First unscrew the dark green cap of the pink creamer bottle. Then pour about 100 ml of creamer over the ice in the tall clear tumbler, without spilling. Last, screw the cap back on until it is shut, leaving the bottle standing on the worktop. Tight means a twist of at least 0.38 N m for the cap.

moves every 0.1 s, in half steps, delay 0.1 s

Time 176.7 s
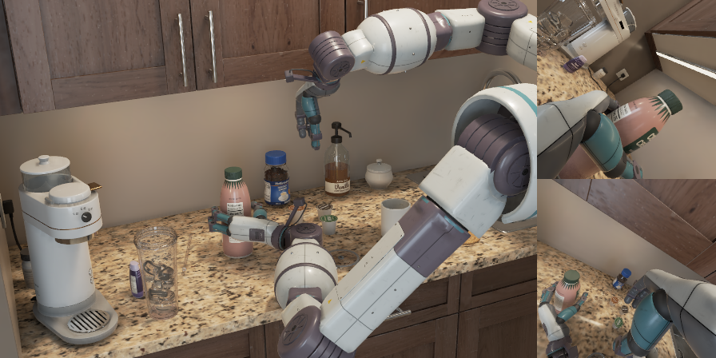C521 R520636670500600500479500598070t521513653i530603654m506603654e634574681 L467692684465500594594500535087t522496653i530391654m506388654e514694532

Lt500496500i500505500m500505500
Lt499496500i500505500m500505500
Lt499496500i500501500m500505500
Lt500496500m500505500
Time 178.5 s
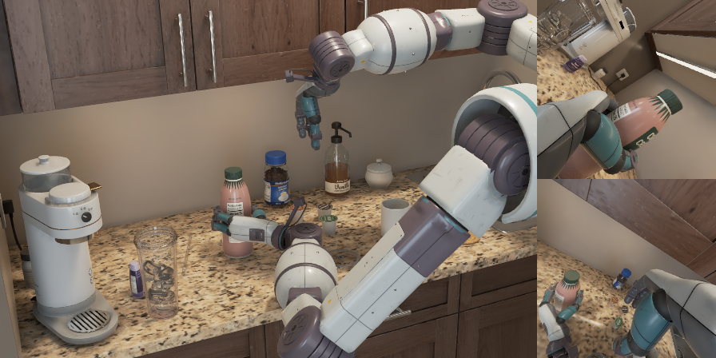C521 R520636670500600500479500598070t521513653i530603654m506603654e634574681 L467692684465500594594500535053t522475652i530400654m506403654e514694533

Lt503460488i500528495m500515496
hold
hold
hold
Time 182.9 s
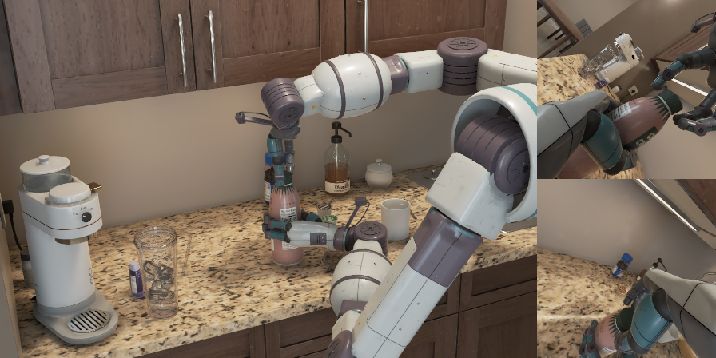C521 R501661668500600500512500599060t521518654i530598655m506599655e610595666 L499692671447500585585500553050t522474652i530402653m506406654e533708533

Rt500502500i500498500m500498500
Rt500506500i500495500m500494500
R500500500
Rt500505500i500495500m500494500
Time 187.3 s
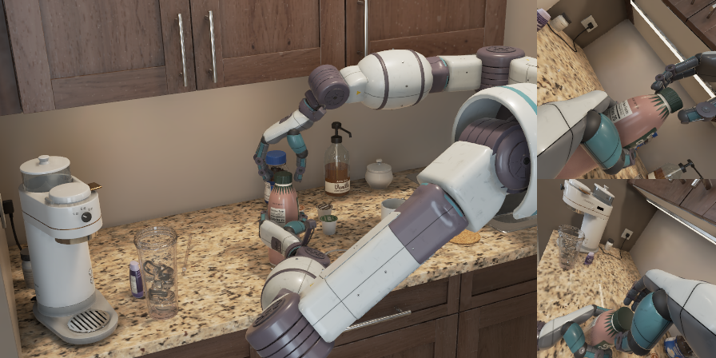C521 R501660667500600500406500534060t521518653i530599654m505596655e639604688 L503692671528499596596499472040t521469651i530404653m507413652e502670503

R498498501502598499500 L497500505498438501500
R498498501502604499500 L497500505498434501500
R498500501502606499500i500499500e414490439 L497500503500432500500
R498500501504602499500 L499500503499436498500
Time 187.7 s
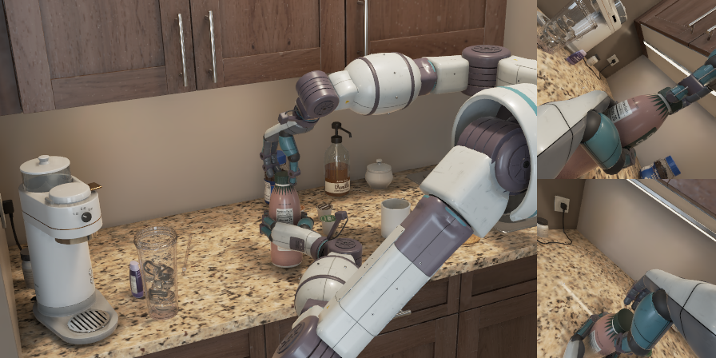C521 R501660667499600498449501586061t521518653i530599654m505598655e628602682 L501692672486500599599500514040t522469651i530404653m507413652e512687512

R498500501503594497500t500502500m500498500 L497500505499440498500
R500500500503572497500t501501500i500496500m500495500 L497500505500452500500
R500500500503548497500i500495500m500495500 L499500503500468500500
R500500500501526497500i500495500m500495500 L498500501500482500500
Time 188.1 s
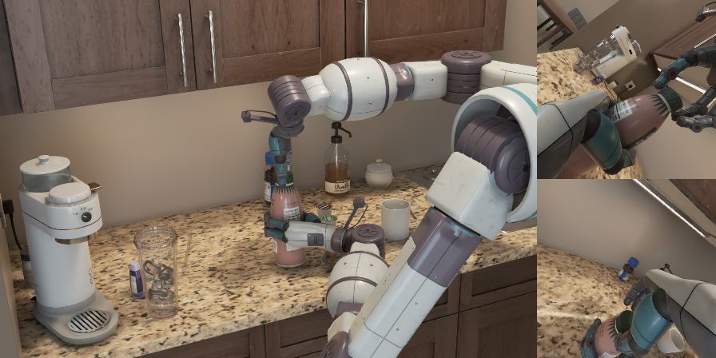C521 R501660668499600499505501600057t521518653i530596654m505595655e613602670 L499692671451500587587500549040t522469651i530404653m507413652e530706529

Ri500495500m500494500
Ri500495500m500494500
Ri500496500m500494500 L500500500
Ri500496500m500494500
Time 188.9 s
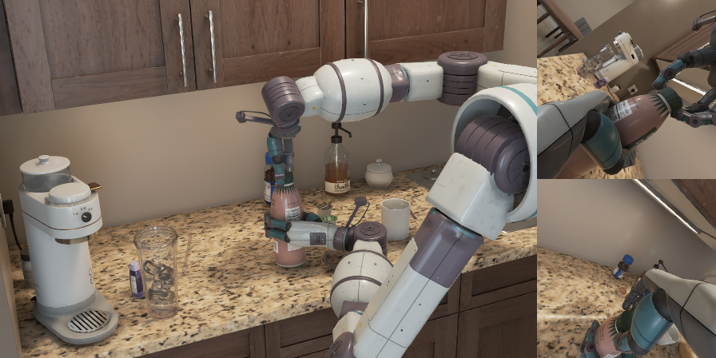C521 R501660668501600500508499600044t522518653i530585654m505581655e610602668 L499692671449500586586500551040t522469651i530404653m507413652e533709532

R499500498498426501500i500496500 L502500499500548500500e423430421
R502496499498404501500i500496500 L504500499500560500500
R501498497498392501500i500496500 L506500498499568503500
R503500497498390501500i500496500e589516564 L506502498499570503500
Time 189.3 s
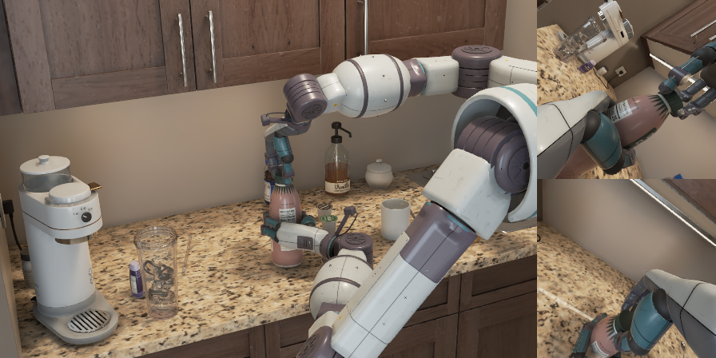C521 R501660667501600501455500589042t522518653i530580654m505580654e621601677 L500692672480499598598499520040t521469651i530404653m507413652e520697518

R503500497498392501500t500505500i500499500e579504553 L503502497498570501500
R502500499496398501500t501522497i500489496m501495498e566492538 L501502496498564501500t506467490
R502496499496408501500t502538491i500479492m501490496e548470525 L501500496498558501500e458424467
R502498499496424501500t503544486i499471488m501487495e531472513 L501500496498550501500
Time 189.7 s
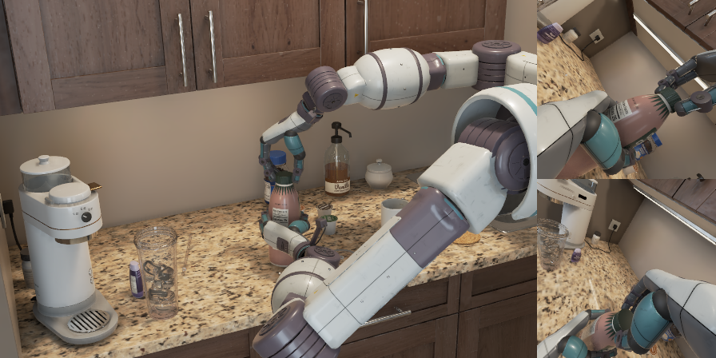C521 R501660667501600502407501536036t522523653i530580655m506578653e636600687 L503692672526498597597500474040t521469651i530404653m507413652e505675505

R502496499496446501500i499470488 L501500496496536501500
R503494501496466501500t504543486i499468487m500487495 L498502494496522501500
R503490501
R503486503 L497502499
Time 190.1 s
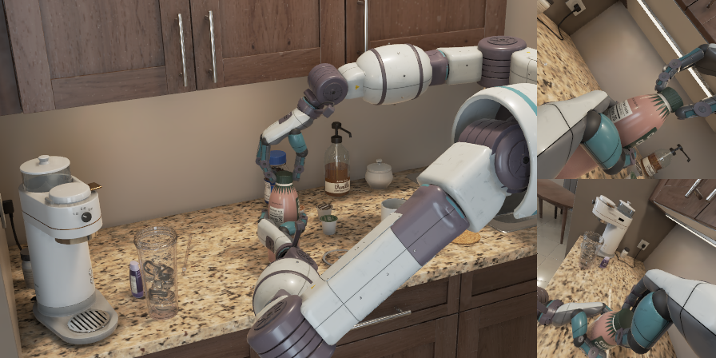C521 R501660666499600501400499502034t522524653i526580654m505577653e640598689 L504692671546500589589500454040t522469651i530404653m507413652e503670502

hold
R500488500
hold
Rt502544486i504467487m502488496
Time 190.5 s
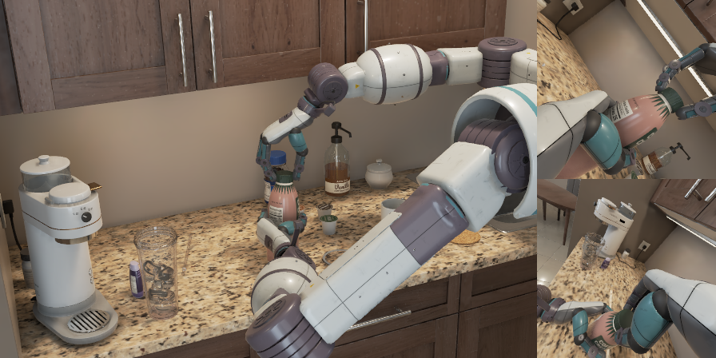C521 R501659667499600500400499501034t523524653i525580654m504577653e640599689 L504692671547501588588501453040t522469651i531404653m507414652e502670502

hold
R500492500499498498500 L502502499501508497500e506510500
R502496499 L502502499501516497500
R502498499499496498500 L500504500499522498500
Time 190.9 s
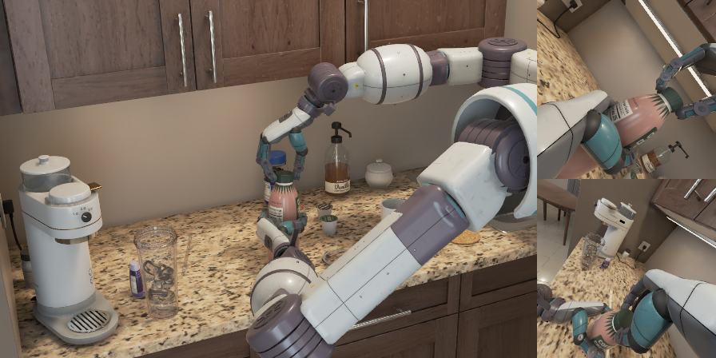C521 R501659667499600500400499501034t521524653i531579655m505577654e640599689 L505692671550500587587500450040t522469651i530404653m507414652e502670502

R502496499501496497500 L498504501500526500500
R500496500499496498500 L497504499500530500500
R500496500499496498500 L497504497500536500500e438404549
R502496499499496498500 L499504496499540498500
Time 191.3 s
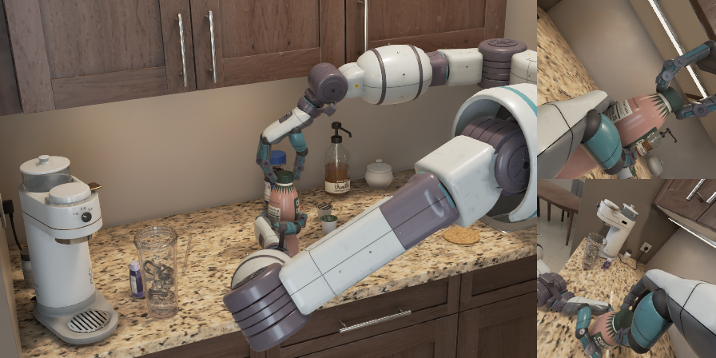C521 R501659667499600500400499498034t521524653i531579655m505577654e640600689 L505692671564500577577500436040t522469651i530404653m507414652e493657507

L499504496497538499500e470456543
R501494497 L498504494498530501500
R501492497 L498506494498518501500
R501490497
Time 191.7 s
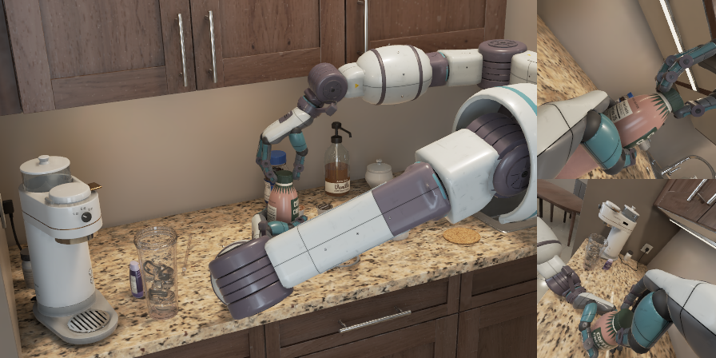C521 R501659667499600500400499497034t521524653i531579655m505577654e640600689 L506692669579500561561501421040t523469651i531404653m507414652e487647515

R502488499
hold
L497506499499502498500
hold
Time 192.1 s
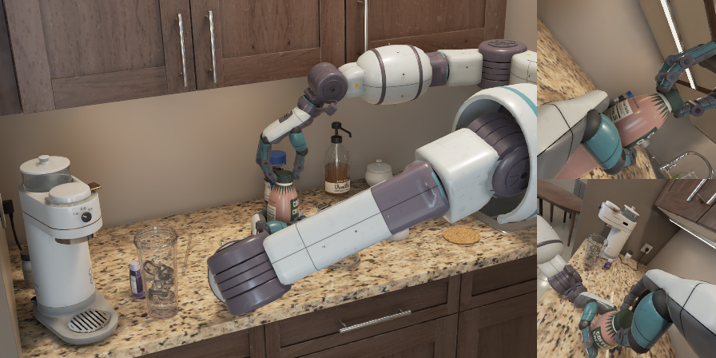C521 R501659667499600500400499497034t521524653i531579655m505577654e640600689 L506692669580500560560500420040t523470651i531404653m507414652e486646516

Rt505544485i498469487m501487494
R501490497
R503496497
R503502497t504531492i498478492m501490496
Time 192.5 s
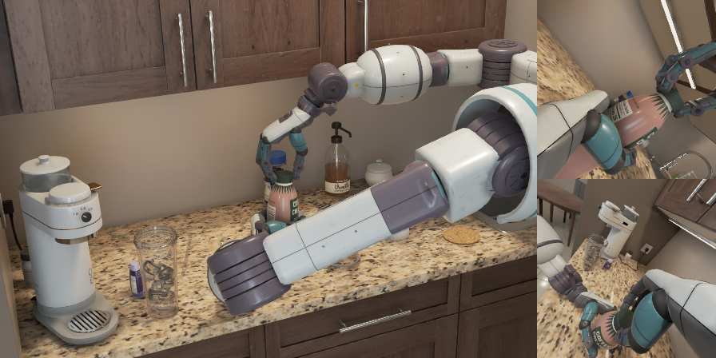C521 R501659667499600500400499497034t521525653i532579655m506577653e640600689 L506692669580500559559500420040t523470651i531404653m507414652e486646516

Rt501509498i499493498m500497499
R504502499t500499500i500501500m500500501
Rm500501500 L498506501
hold
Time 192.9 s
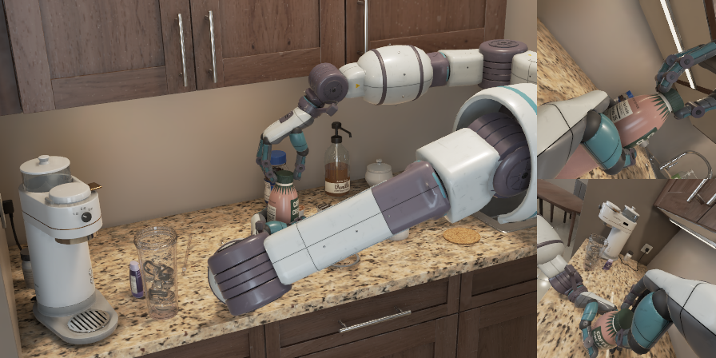C521 R502659667499600500400499497038t521523653i531582655m506579654e640601689 L506692669581500559559501419040t522469651i531404653m507414652e486646516

Rt500499500i500499500m500500499
Rt500497500i500502500m500502500
Rt500496500i500508499m500509500
Ri499512499m500514500 Lt504467491i498525496m500504499
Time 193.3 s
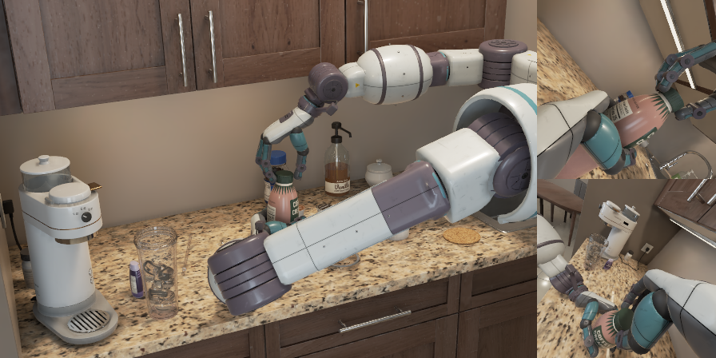C521 R502659667499600500400499497042t521521653i532585655m506582654e640600689 L506692669581500559559500419040t523469651i531404653m507414652e486646516

Rt501496500i498514499m500517500
Rt501496500i499509500m500511500
Rt501498500i499503500m500504500
Rt500501500
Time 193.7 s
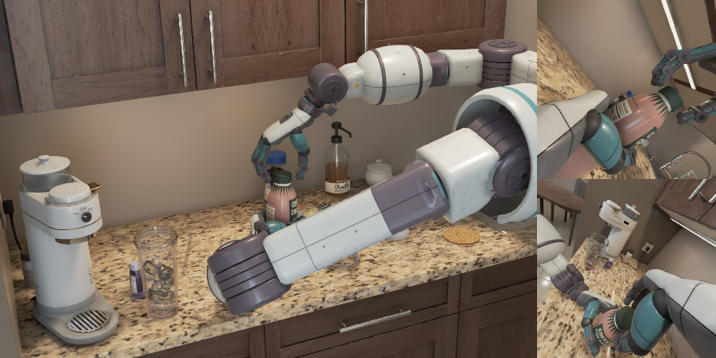C521 R502660666500600500400500497063t521516653i530599655m506599654e640600689 L505692669581500559559500419040t523470651i530404652m507413652e486646516

hold
hold
R498500501500506500500 L503504501499496498500
R498500501500516500500 L503504501499488498500
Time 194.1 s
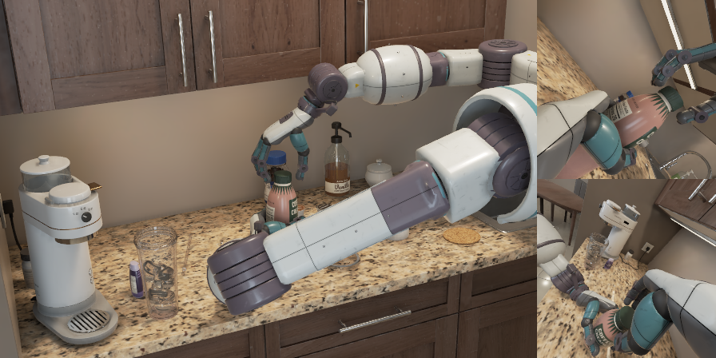C521 R502660666500600500400500497061t521518653i530598655m506599654e640600689 L505692669581500559559500419040t523470651i530404652m507413652e486646516

R498500501500530500500e497468497 L503502501500476500500e516524472
R500498500500540500500 L503502501500466500500e525538465
R500498500500540500500 L503502501500466500500e531548465
R500498500501536502500e491482490 L503502501500468500500e537558465
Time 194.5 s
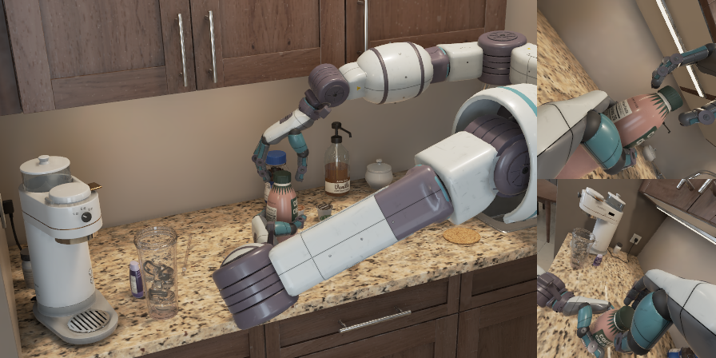C521 R502660667500600499402500519061t521518653i530598655m506599654e639595689 L505692670569500572572500431040t523470651i530404652m507414652e488650511

R499500503503534501500e490508495 L501502502500470500500
R498502501502534499500e486530496 L499502503500470500500e562592464
R498504501500536500500e482542495 L498500501500472500500e559582473
R498498501500536500500e481530491 L498500501500470500500
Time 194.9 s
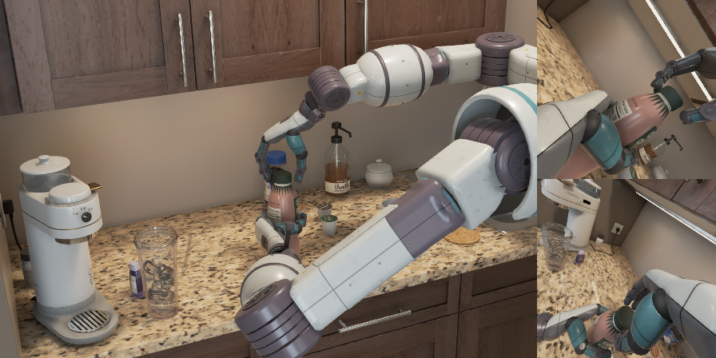C521 R502660667500600500409500542061t521518653i530598655m506599654e638596687 L505692671553500585585499447040t523470651i530404652m507414652e498663504

R498500501502536499500 L498500501500470500500
R498500501502536499500 L499500503500468500500e509518508
R498502501502536499500 L499500503501468502500
R500504500500542500500 L501502502500466500500
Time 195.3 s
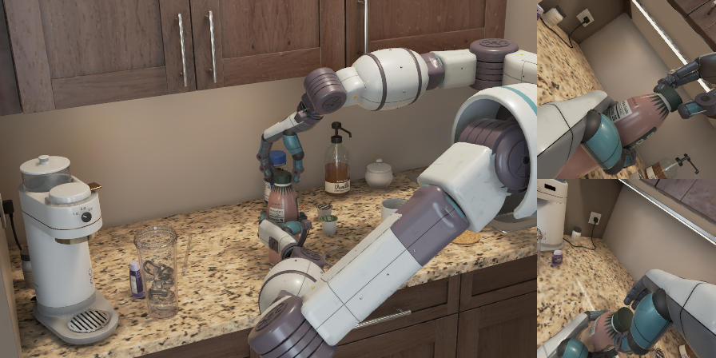C521 R501659667499600500423500564061t521518653i530598655m506599654e634599686 L503692671534499594594499466040t522470651i529404652m506414652e503671502

R500500500499562498500 L499500503500450500500
R499500503499584498500 L499500504498432501500
R498500501502590499500 L499500503497426499500
R500502500504584499500 L497500503497432499500
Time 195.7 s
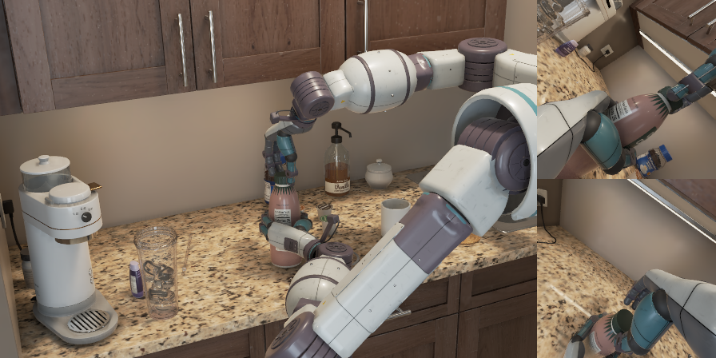C521 R501660668499600499461501592061t521518653i530598655m506599654e625597680 L502692672498500600600500502040t522470651i529404652m507414652e509682508

R500502500503568497500e438510448 L499498504500442500500t503467491
R500500500501554497500i500498500m500499500 L499498504500454500500
R500502500501536497500i500495500m500496500 L499500503500468500500
R500498500501522497500 L498498501500480500500
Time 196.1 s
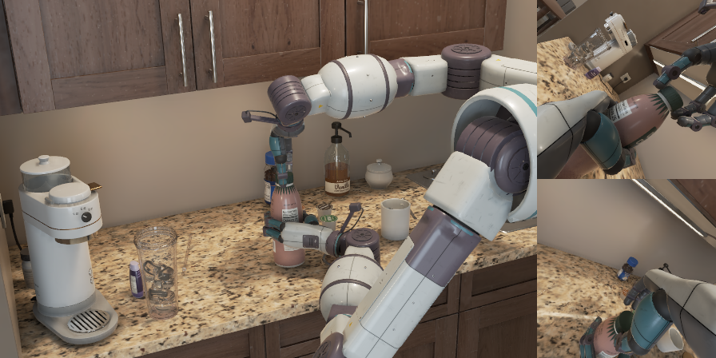C521 R502660668499600500505500600060t521518653i530597655m506598654e613599670 L500692672462501592592499538040t522470651i530405652m507414652e526703522

R499502498501510497500i500495500m500496500
Ri500495500m500496500 L500500500500496500500
Ri500495500m500496500
Ri500495500m500496500
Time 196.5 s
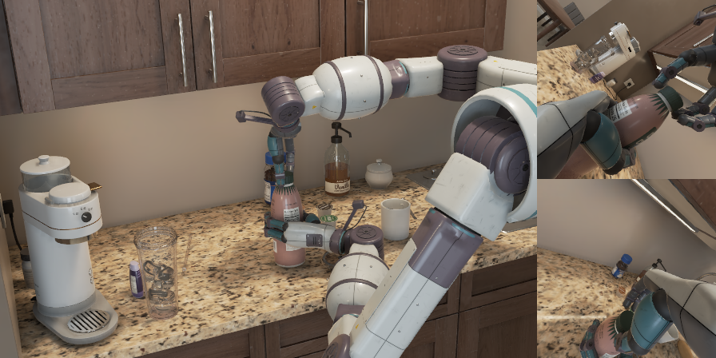C521 R501660668500600500512500599054t521518653i529591655m506593654e610599667 L499692671456500590590499544040t522470651i530405652m507414652e531706527

Ri500495500m500496500
R500500500500498500500i500495500m500496501
R500500500500488500500i500495500m500496501 L500500500498506501500
R500500500500472500500i500495500m500495500 L500500500498514501500
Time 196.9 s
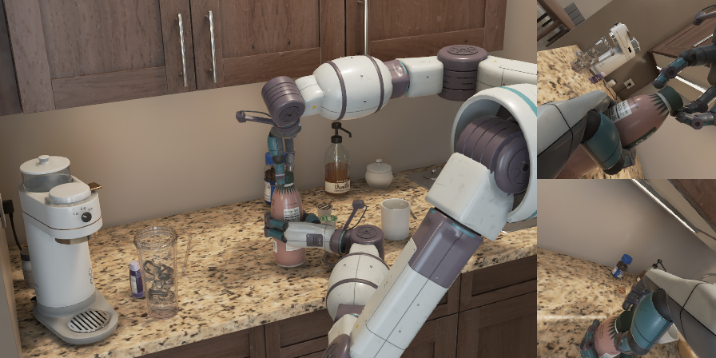C521 R501660668500600500511500599048t521518653i529584655m506588655e610599667 L500692672456500590590499544040t522470651i530405652m507414652e531707527

R500500500500446500500t500499500i500495500m500494500 L499500498500528500500e449452451
R500498500498420501500i500495500m500494500 L501500497500542500500
R500498500498402501500i500495500m500495500e584498568 L501500497498552501500
R501500497498392501500i500497500m500494500 L504502499498558501500
